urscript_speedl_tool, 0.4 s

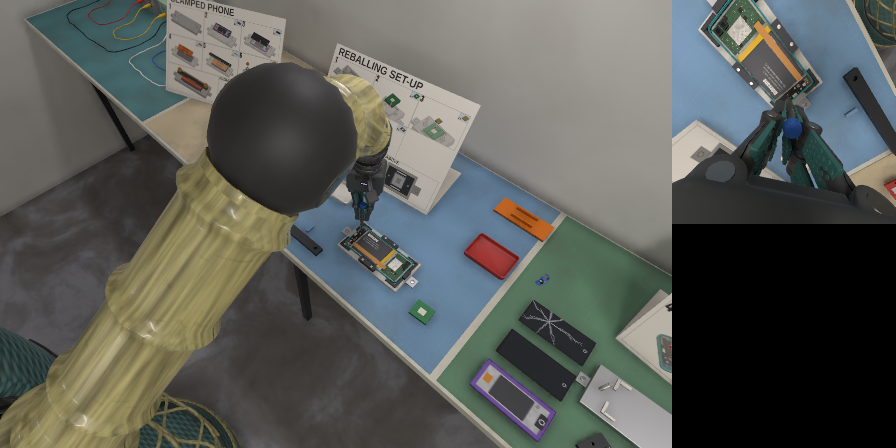R 61 759 592, 0 100 -1, -98 0 20, 8. Base. Camera 856, -1 81 58, 100 1 0

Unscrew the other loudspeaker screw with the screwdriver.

speedl(in_tool([0.002, 0.017, 0.000, 0.00, -0.01, -0.74]), a=5)
rq_move(242)
set_base([0.000, 0.000, 0.000])
